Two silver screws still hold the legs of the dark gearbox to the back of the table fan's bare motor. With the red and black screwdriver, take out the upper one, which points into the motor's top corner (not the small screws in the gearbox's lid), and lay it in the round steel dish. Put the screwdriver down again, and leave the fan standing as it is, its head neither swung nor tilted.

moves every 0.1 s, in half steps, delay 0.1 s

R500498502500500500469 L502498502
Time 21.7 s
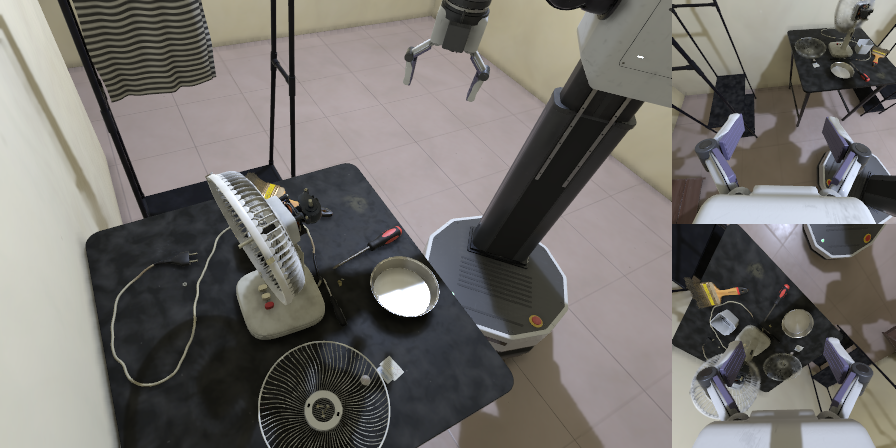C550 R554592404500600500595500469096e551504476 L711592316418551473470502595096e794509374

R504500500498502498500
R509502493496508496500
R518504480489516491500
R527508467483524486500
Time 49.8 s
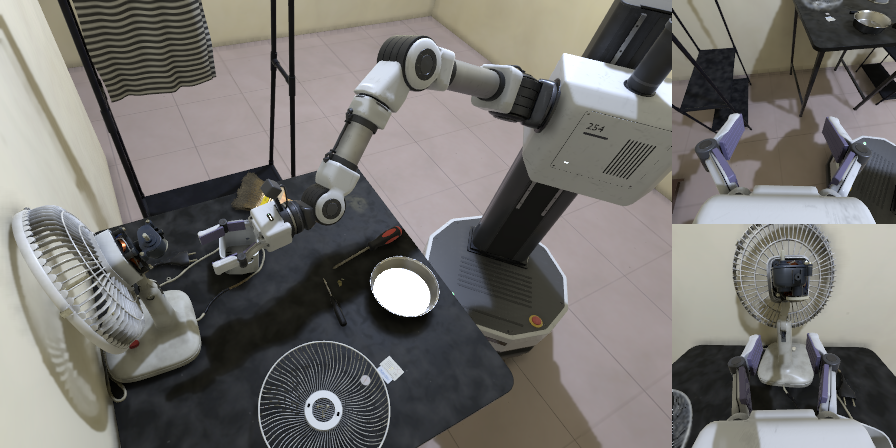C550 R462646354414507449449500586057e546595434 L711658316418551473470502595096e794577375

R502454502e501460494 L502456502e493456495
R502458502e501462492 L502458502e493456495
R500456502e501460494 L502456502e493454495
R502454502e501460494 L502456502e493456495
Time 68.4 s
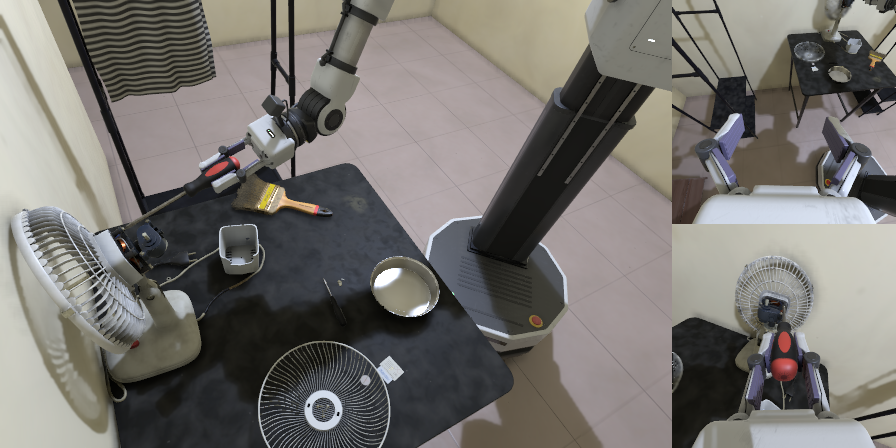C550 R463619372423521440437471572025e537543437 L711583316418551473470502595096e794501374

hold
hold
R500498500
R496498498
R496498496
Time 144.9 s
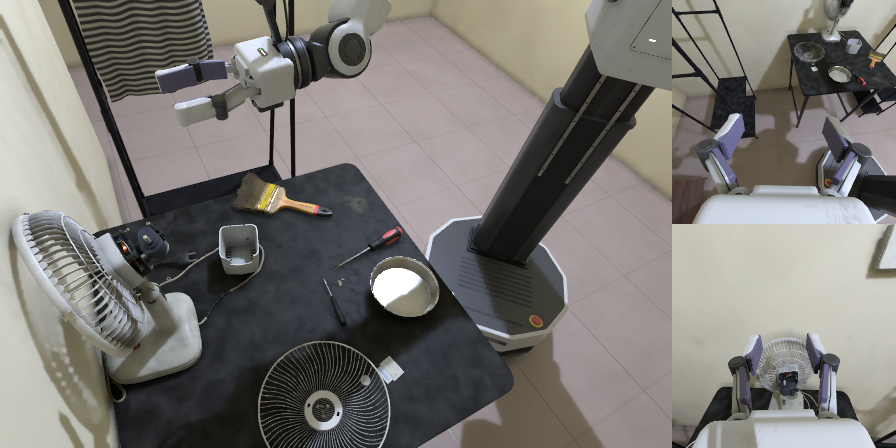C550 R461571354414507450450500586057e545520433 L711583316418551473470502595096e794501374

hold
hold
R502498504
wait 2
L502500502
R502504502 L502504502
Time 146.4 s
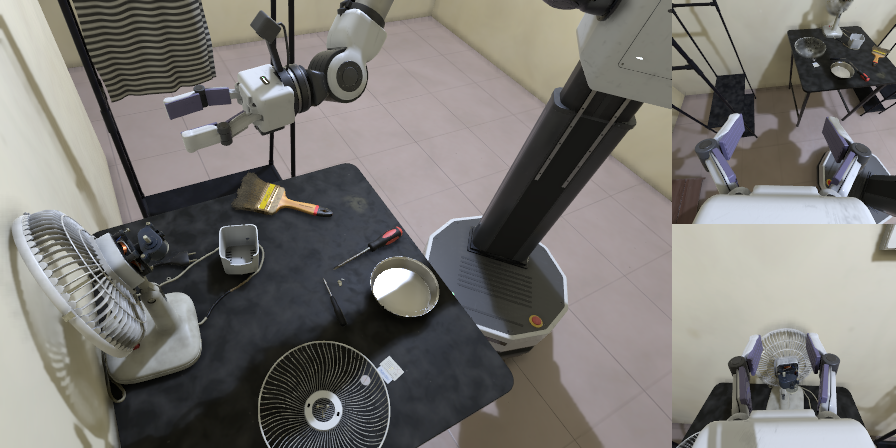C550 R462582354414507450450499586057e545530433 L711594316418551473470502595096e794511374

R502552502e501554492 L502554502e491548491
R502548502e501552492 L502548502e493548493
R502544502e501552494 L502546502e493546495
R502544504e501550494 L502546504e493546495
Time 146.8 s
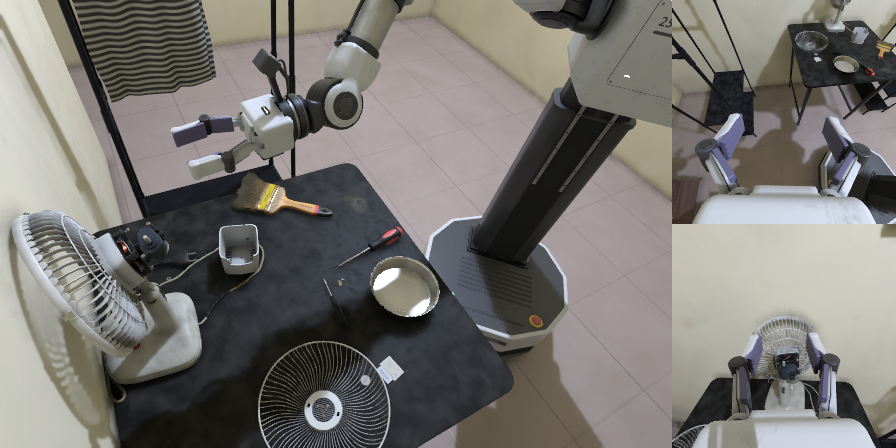C550 R462593354414507450450499586057e545541432 L711605316418551473470502595096e793521373

R500542504e501550494 L502544504e493544495
R500542502e501548494 L502544502e493544495
R502544502e501550494 L502544502e493544495
R502542502e501548494 L502544502e494544497
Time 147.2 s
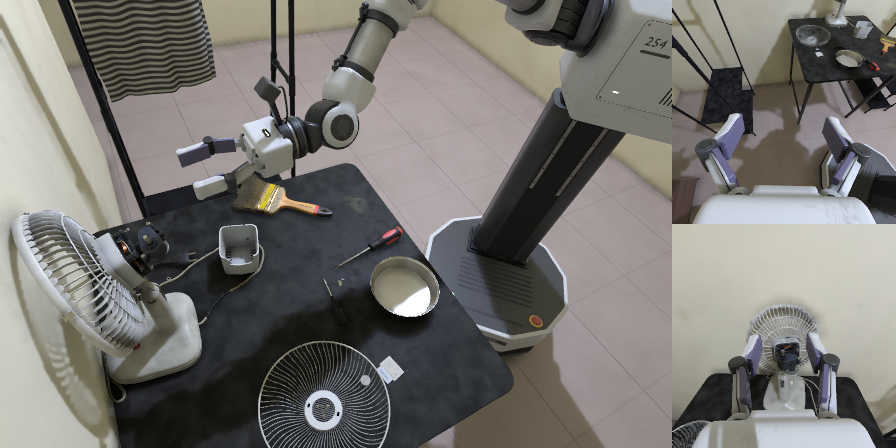C550 R462602354414507450450499586057e545550432 L711614317418551473470502595096e793531373

R502542502e501548494 L502544502e493544495
R502540502e501546494 L502542502e493544495
R502544502e501548494 L502544502e493544495
R502542502e501548494 L502544502e494544497
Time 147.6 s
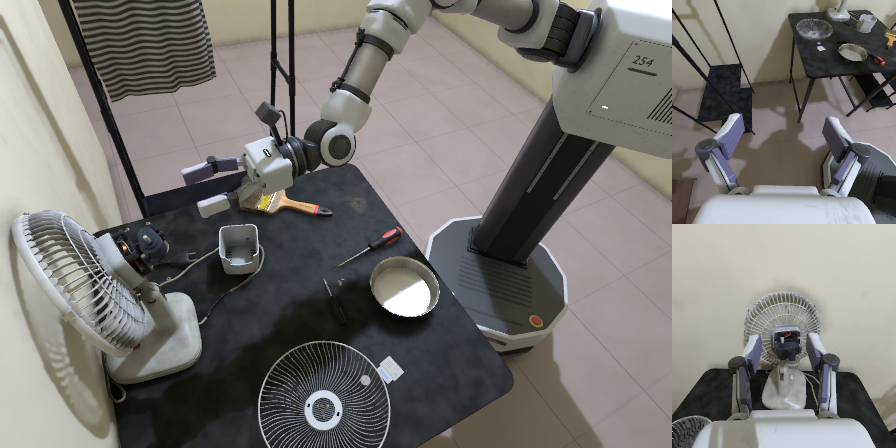C550 R462611354414507450450499586057e545559432 L711623316418551473470502595096e793540373

R502544502e501550494 L502546502e493546495
R502542502e502548496 L502544502e494544497
R502546504e501550494 L502546502e493546495
R502542504e502548496 L502544502e494544497
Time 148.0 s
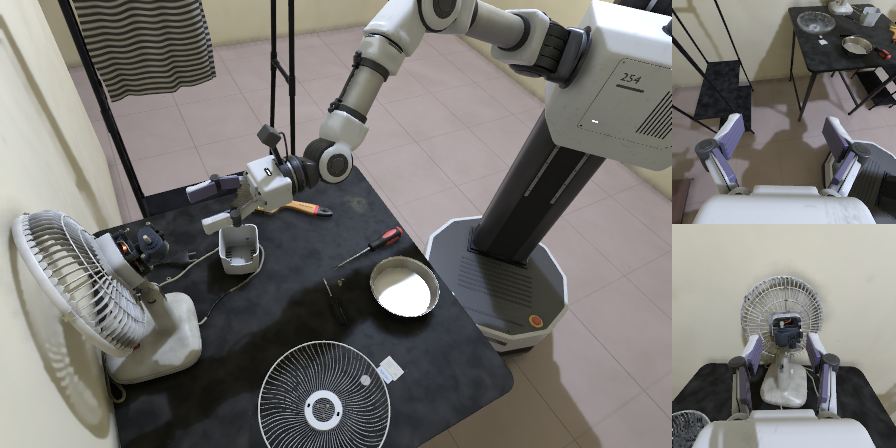C550 R462621354414507450450499586057e545569432 L711633316418551473470502595096e793550373

R502546502e501550494 L502546502e493546495
R500542502e501548494 L502542502e496544496
R500544502e501548494 L502544502e493544495
R502540502e502546496 L502542502e494542497
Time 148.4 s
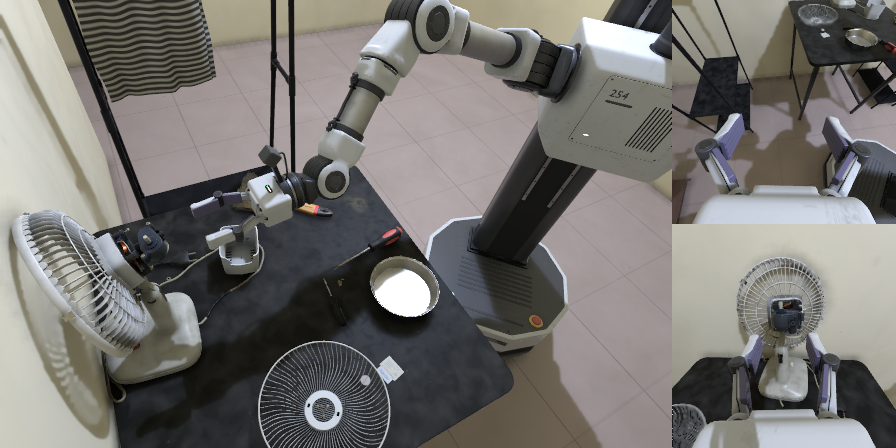C550 R462630354414507450450499586057e545578432 L711642316418551473470502595096e793559373

R502542502e501548494 L502544502e494544497
R502544502e501550494 L502544502e494546497
R502544502e501550494 L502544502e494546497
R502544502e502550496 L502544502e494546497
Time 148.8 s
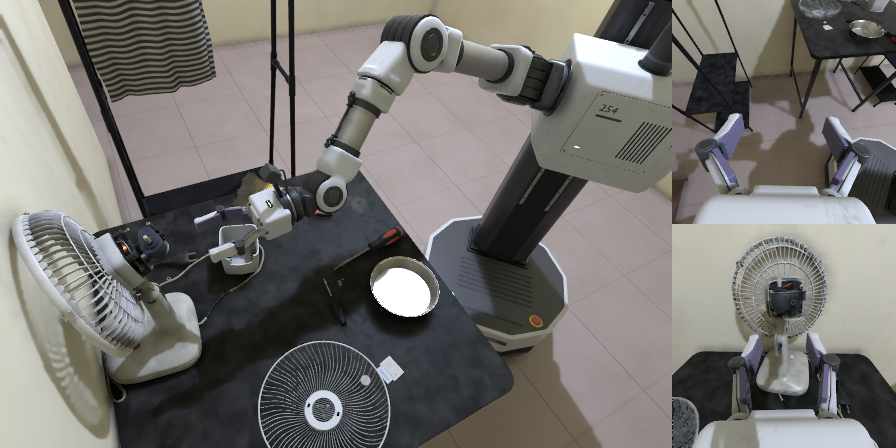C550 R462640354414507450450499586057e545588432 L711652316418551473470502595096e793568373

R502544502e502550496 L502546502e493546495
R500544502e501550494 L502546502e493546495
R500542502e502548496 L502544502e494544497
R502544502e501550494 L502546502e493546495
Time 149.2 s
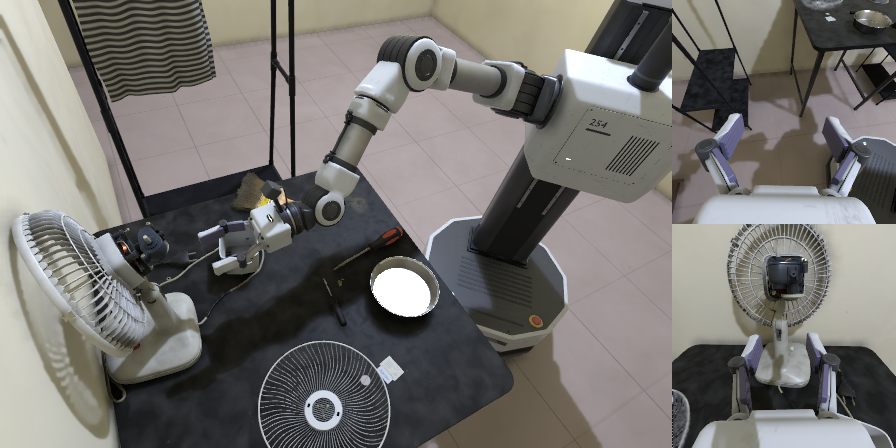C550 R462649354414507450450499586057e545597432 L711661316418551473470502595096e793578373

R502542502e502548496 L502544502e494544497
R502544502e501550494 L502544502e493544495
R502540502e502546496 L502542502e494542497
R502542502e502548496 L502542502e494542497
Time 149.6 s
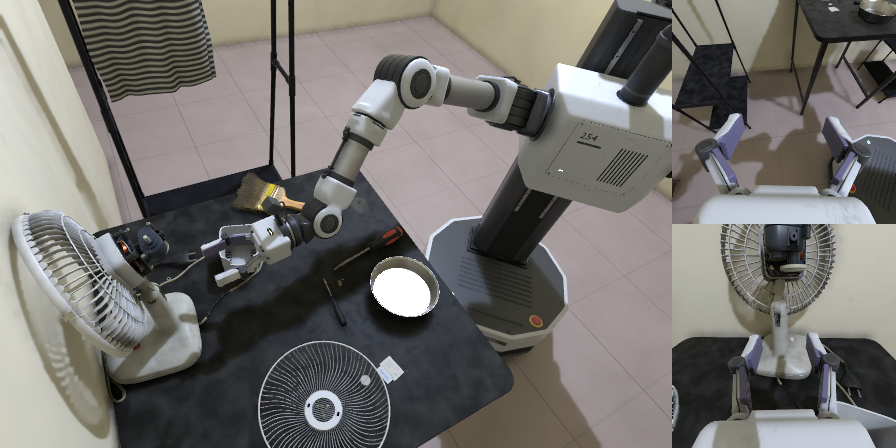C550 R462658354414507450450499586057e545606432 L711670316418551473470502595096e793587373

R500538502e502546498 L502540502e496542498
R500534502e502544498 L500534502e496540500
R502528502e502538500 L500528502e496536502
R502520502e502528498 L502522502e496526500
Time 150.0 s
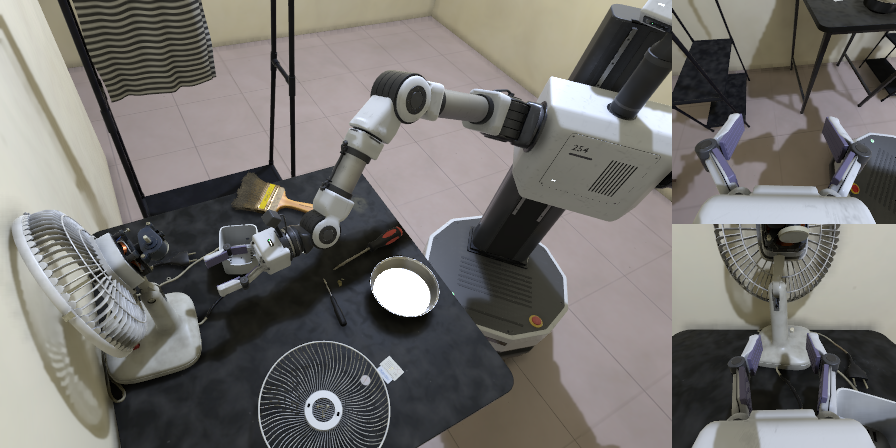C550 R462667354414507450450499586057e546615433 L711679316418551473470502595096e793596373

R502514502e502520496 L502514502e496516496
L502508502
hold
L502500502
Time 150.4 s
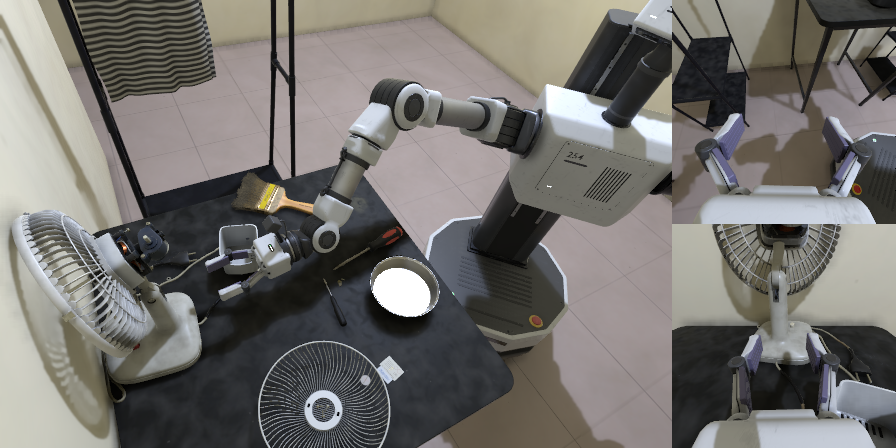C550 R462670354414507450450499586057e546619433 L711682316418551473470502595096e794600374

hold
hold
R491498495500498500500
R481498486
R467498475498496500500
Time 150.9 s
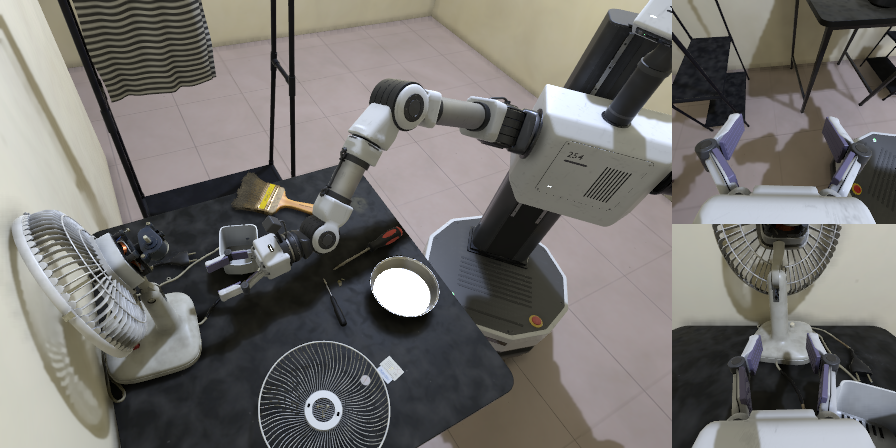C550 R461670354414507450449499586057e546619432 L711682317418551473470502595096e794600374

R459496466498496500500
R452496462498496500500
R454496464500496500500
R461498470
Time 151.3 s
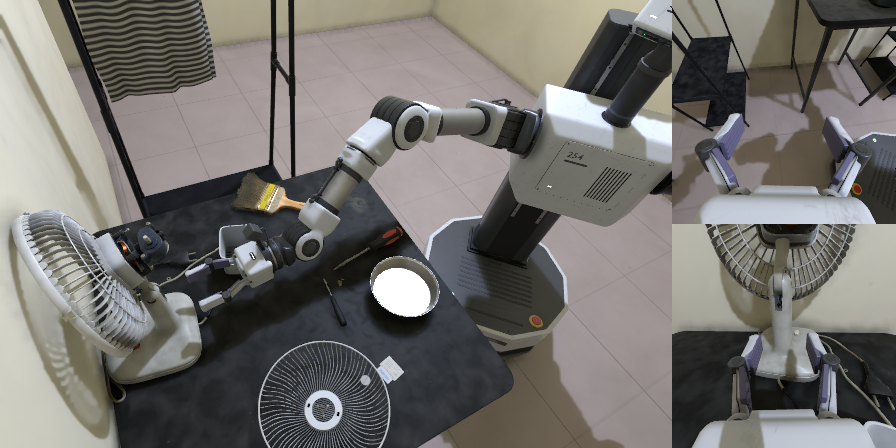C550 R453670347415507447447500585057e547627425 L711682316418551473470502595096e794600374

R465498475
R470498481
R476498484
R485498489498500502500
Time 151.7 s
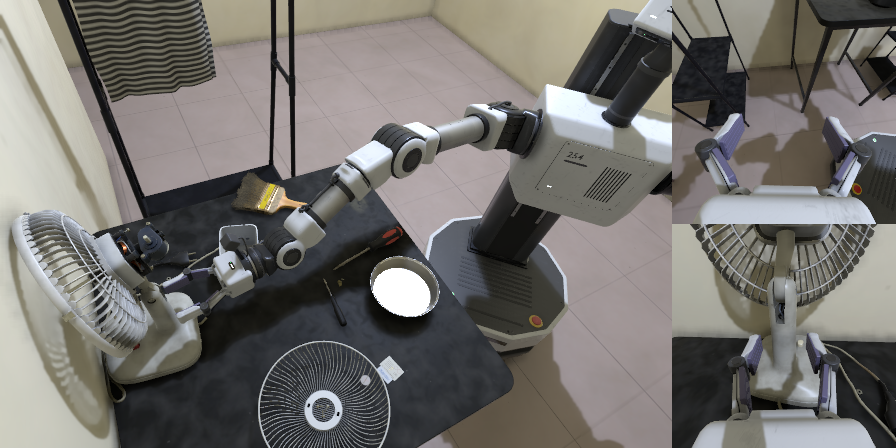C550 R445670341416507446446500584057e548639418 L711682316418551473470502595096e794600374

R489500493
R494498497
R498498498
R500496500
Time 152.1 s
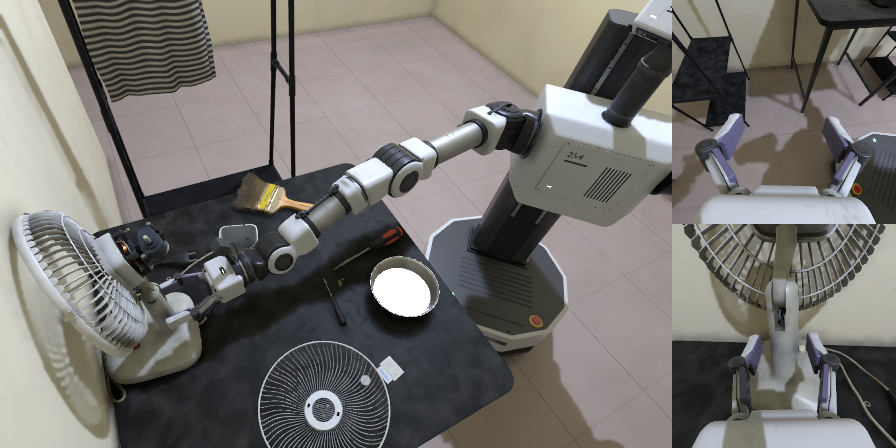C550 R441671339416506446446500584057e548650415 L711682316418551473470502595096e794600374

hold
hold
R504496504500500500470
hold
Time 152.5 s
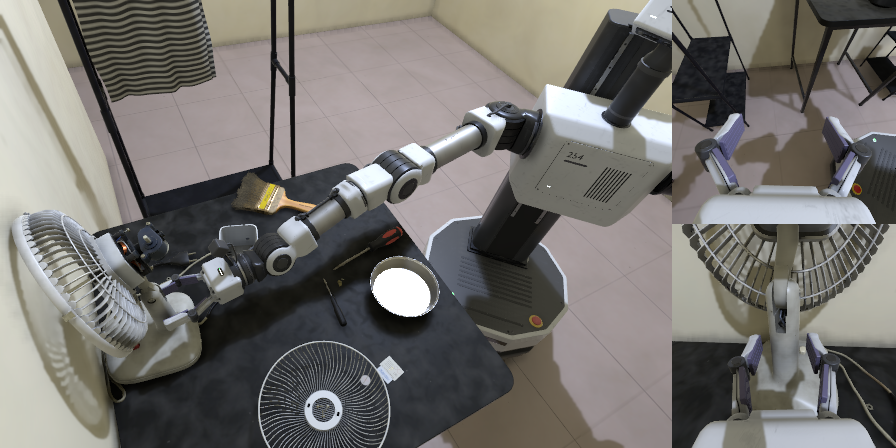C550 R441670339416506446446500584057e549653415 L711682316418551473470502595096e794600374

hold
R504498504
hold
R504498504500500500492
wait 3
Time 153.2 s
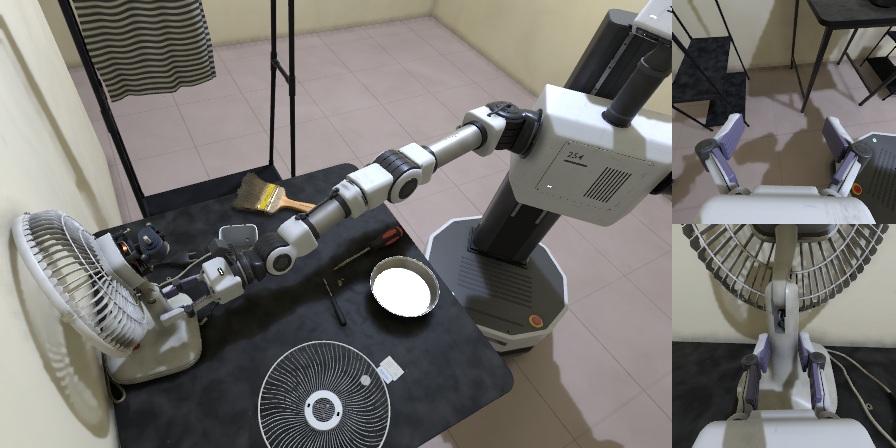C550 R441670339416506446446500584035e549653415 L711682316418551473470502595096e794600374

hold
R506498503
R509496505
R513496505500498500500
R519496506
R523496506
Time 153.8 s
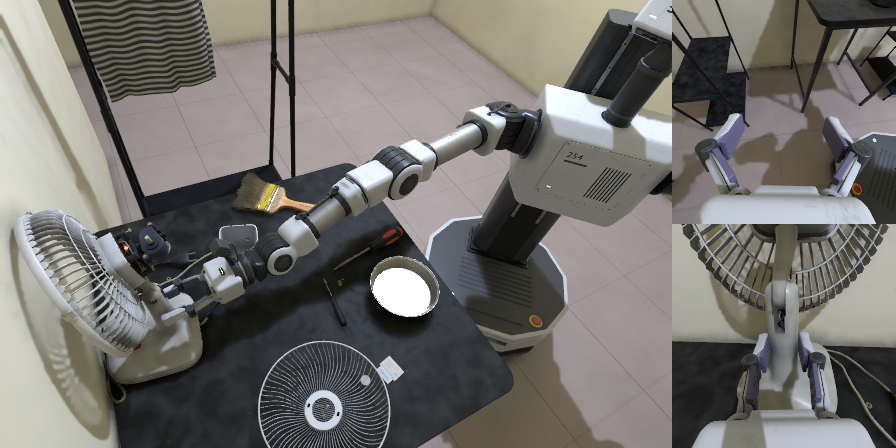C550 R441670339416506446446500584035e548649415 L711682316418551473470502595096e794600374

R527496505
R527496505
R527496505
R527496505
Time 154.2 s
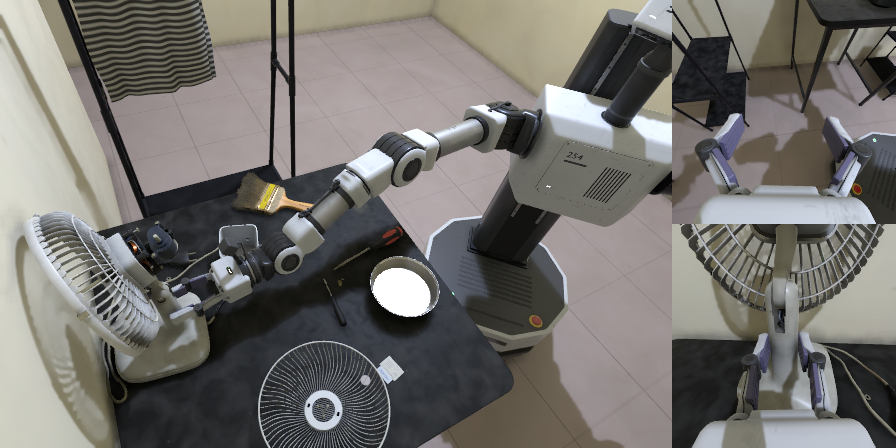C550 R445670339416506446446500584035e548641417 L711682316418551473470502595096e794600374

R527496505500498500500
R525496508
R525496508
R527496507
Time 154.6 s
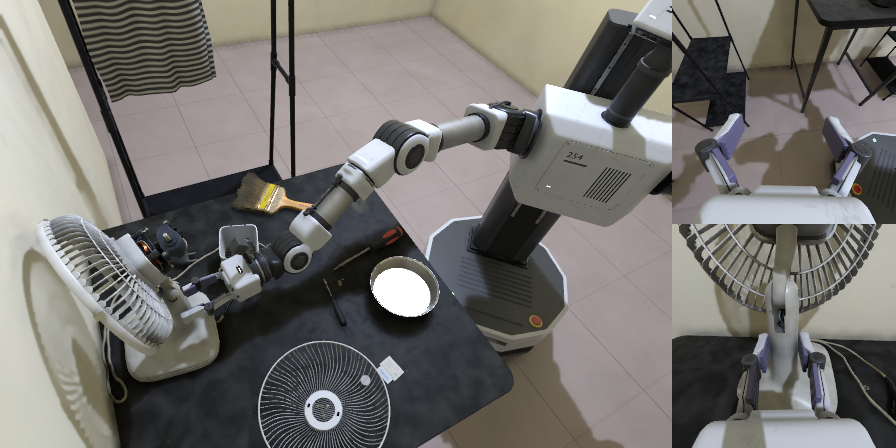C550 R450670340416506445445500584035e548635419 L711682316418551473470502595096e794600374

R527496507
R527494507
R525494508500498500500
R525494508
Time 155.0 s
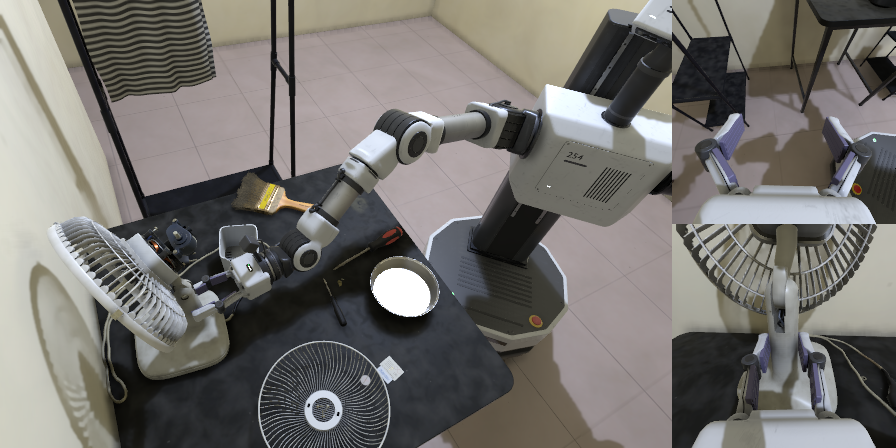C550 R454670341416506445445500584035e548629421 L711682316418551473470502595096e794600374

R525494510
R527494509
R525494510
R525494508
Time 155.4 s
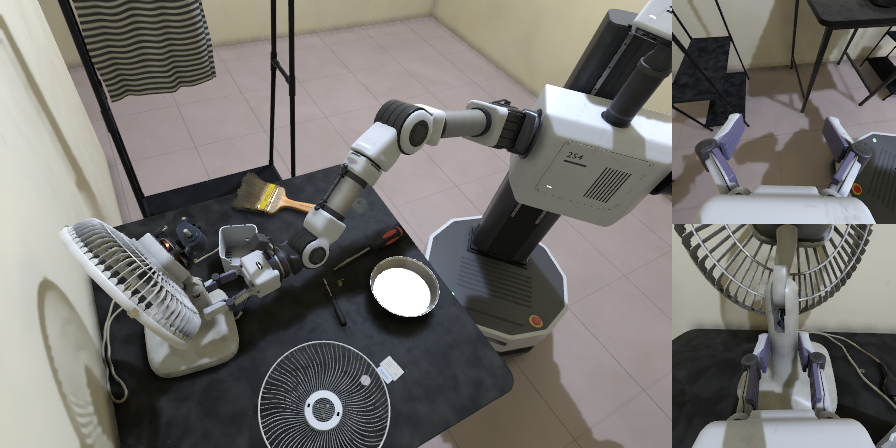C550 R459670343417506445445501583035e548625423 L711682316418551473470502595096e794600374

R525494508
R527494509500498502500
R527494509
R525494510
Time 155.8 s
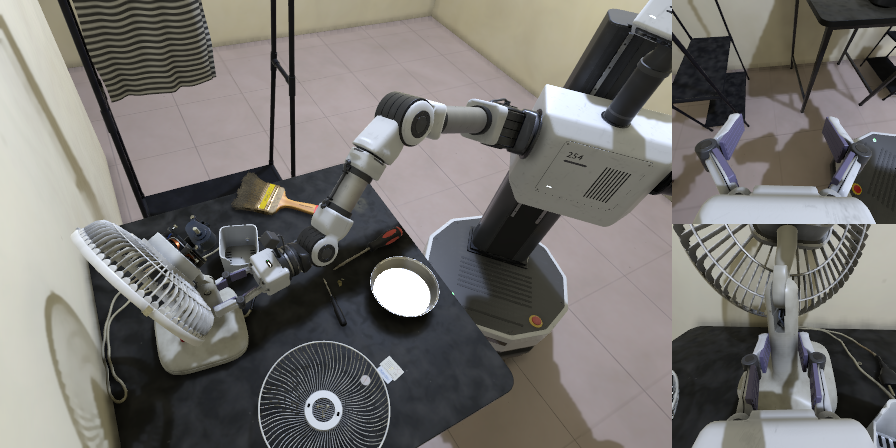C550 R463670344417507445445501583035e548621426 L711682316418551473470502595096e794600374

R525494510
R527494511
R527494511
R527494511500498500500
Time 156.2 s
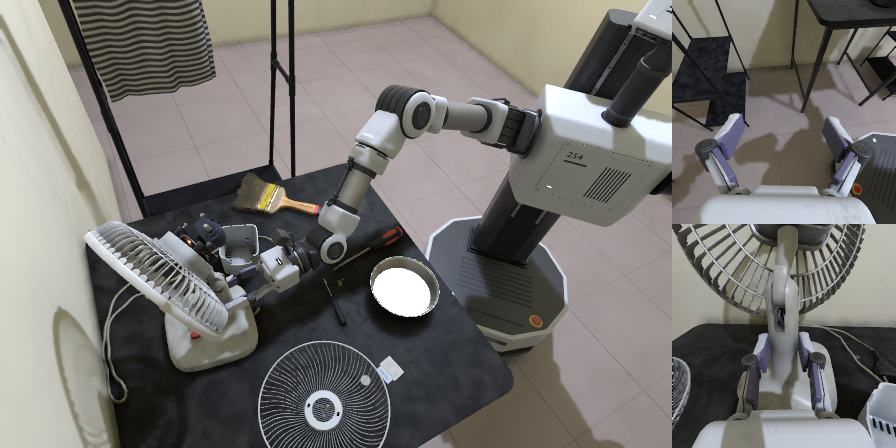C550 R468670346417506444444500583035e549618428 L711682316418551473470502595096e794600374

R525494512
R525494512
R527494513
R527494513
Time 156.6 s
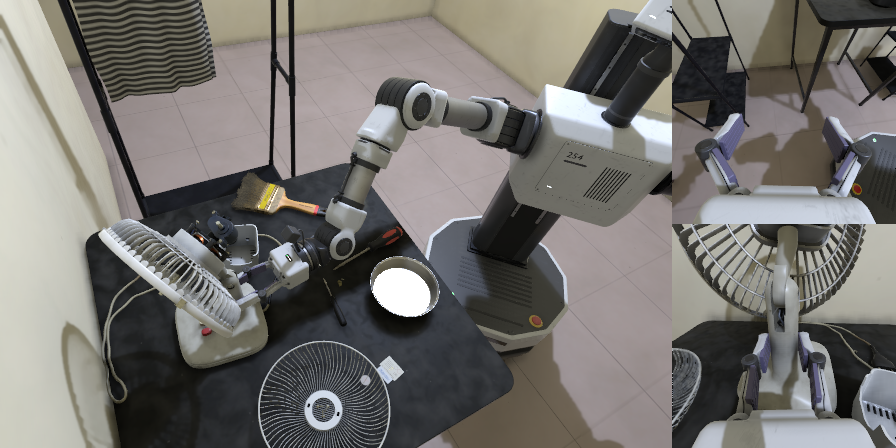C550 R472671348418507444444500583035e548616431 L711682316418551473470502595096e794600374

R527494513
R527494511500498502500
R527494511
R525494512
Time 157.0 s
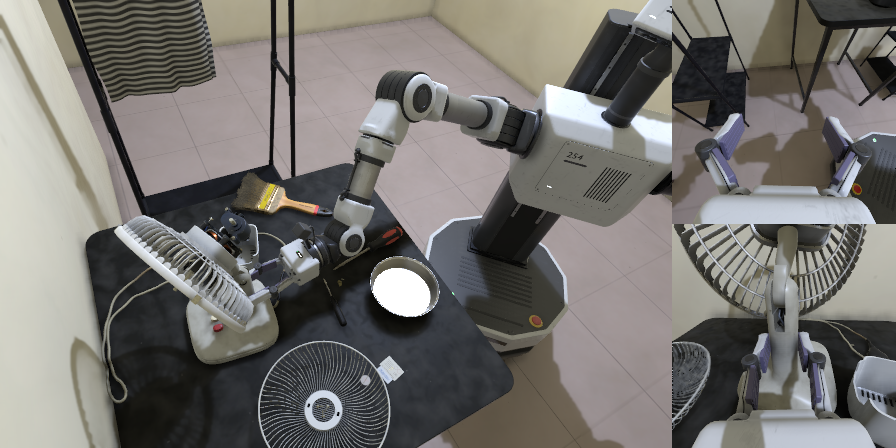C550 R477671350418507444443500582035e548613433 L711682316418551473470502595096e794600374

R521494512
R515494509
R511494507
R509494505
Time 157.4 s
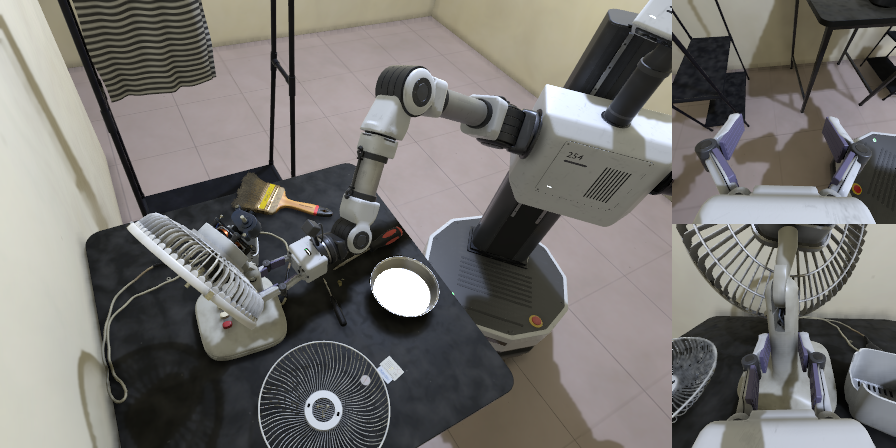C550 R481671351418506443443500582035e548612435 L711682316418551473470502595096e794600374

hold
hold
hold
R506494503
R509494505
